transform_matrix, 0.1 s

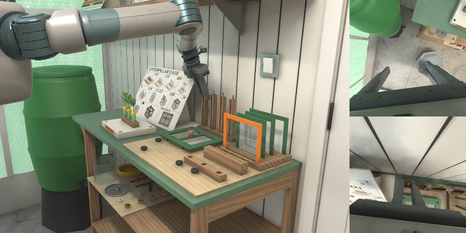R 784 -412 167, 38 -18 -91, -43 -90 0, 21. L 397 419 339, 0 0 -100, 0 -100 0, 128. Base. Camera -484 -1012 456, 83 50 -26, 52 -86 0
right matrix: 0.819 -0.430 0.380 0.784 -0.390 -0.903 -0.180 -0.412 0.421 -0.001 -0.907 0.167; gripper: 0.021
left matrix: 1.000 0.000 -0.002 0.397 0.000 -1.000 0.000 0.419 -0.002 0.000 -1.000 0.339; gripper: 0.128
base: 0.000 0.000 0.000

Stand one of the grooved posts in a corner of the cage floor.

right matrix: 0.819 -0.430 0.380 0.784 -0.391 -0.903 -0.179 -0.412 0.420 -0.002 -0.907 0.172; gripper: 0.000
left matrix: 1.000 0.000 -0.001 0.397 0.000 -1.000 0.000 0.419 -0.001 0.000 -1.000 0.339
